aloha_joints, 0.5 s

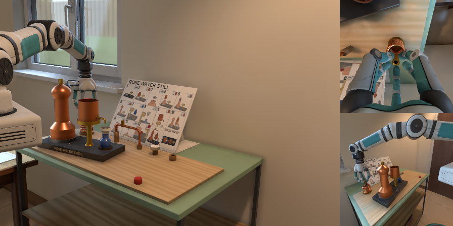R joints -46 70 38 0 72 -2, 581 531 136, 0 -1 -100, 67 74 -1, 30, tips 0 -22 147, 20 -6 147, 14 19 146, -13 18 146, -21 -7 146. Torso joints 774. Base. Camera -105 -936 492, 62 75 -23, 78 -63 3
[-0.795, 1.219, 0.663, -0.003, 1.263, -0.038, 0.19, 0.000, -0.022, 0.147, 0.020, -0.006, 0.147, 0.014, 0.019, 0.146, -0.013, 0.018, 0.146, -0.021, -0.007, 0.146, 0.774, 0.000, 0.000, 0.000]

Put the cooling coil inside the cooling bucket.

[-0.795, 1.241, 0.664, -0.003, 1.238, -0.038, 0.08, 0.000, -0.014, 0.147, 0.011, -0.004, 0.147, 0.009, 0.012, 0.146, -0.008, 0.011, 0.147, -0.013, -0.005, 0.147, 0.774, 0.000, 0.000, 0.000]
